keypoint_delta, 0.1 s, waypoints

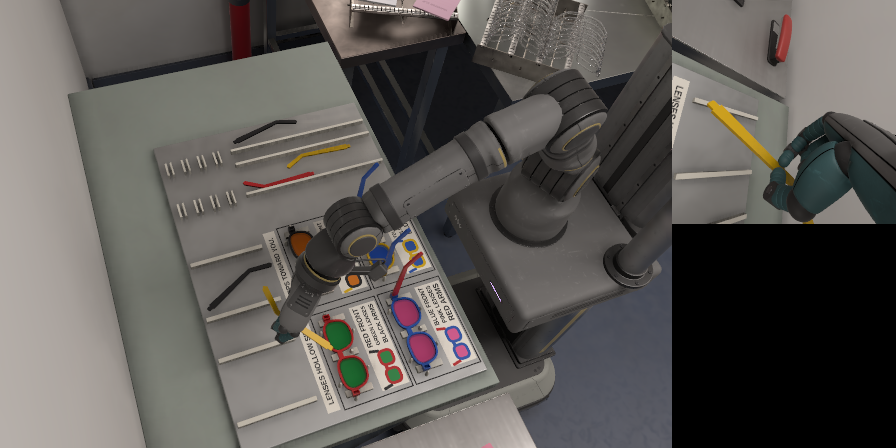R 0 914 390, -28 92 27, -40 15 -91, 0, tips 15 30 91, 16 46 92, 5 38 53. Base. Camera 1088, 7 85 52, 100 -9 0

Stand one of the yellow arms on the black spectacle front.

R528469502479460560467465558t501506497i501495497m500500500 B500500500
